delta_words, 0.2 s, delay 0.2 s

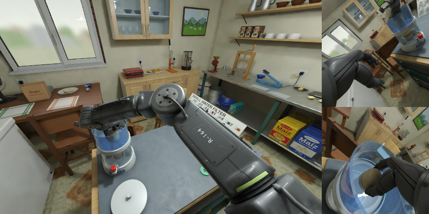R -242 433 435, 1 100 0, 15 0 99, 54, tips 13 6 105, 21 73 106, 5 72 106, -8 33 49, -18 33 43. L -489 407 125, -1 95 31, 2 31 -95, 40, tips 12 -13 104, 20 -66 105, 5 -65 105, -9 -33 56, -18 -32 50. Base. Head -26 32. Camera 668, 0 53 85, 100 0 0

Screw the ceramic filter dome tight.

R right 1 up 1 tipnear 1 ccw 50 open 8t500496500i499503500m500504500r500501504l500501504 L right 1 tipaway 0 open 1t500500500i500500500m500500500r500500500l500500500 B500500500 E500500
